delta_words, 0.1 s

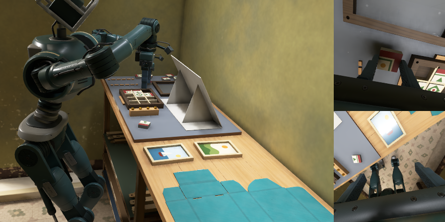R -48 414 1291, 0 100 0, -5 0 -100, 110. L -65 652 2047, 0 100 0, 27 0 -96, 47. Base. Camera 1590, 3 38 92, 100 -8 0

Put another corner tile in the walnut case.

R right 0 L up 8 near 26 ccw 22 close 9 B500500500
